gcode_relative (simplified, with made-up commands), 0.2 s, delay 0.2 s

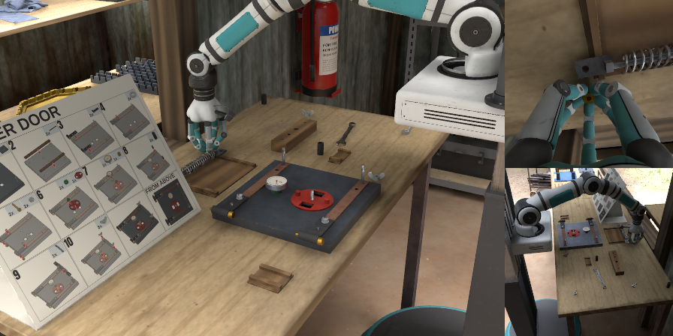R 724 163 19, 0 -1 -100, 91 41 0, 17, tips 0 -16 146, 15 -5 147, 9 13 146, -10 14 146, -16 -5 146. Base. Camera -212 1397 704, 48 -76 -44, -85 -52 -3

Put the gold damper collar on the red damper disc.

G91 G1 X-9.3 Y3.1 Z28.7 A0.0 B0.0 C1.7 S2.2
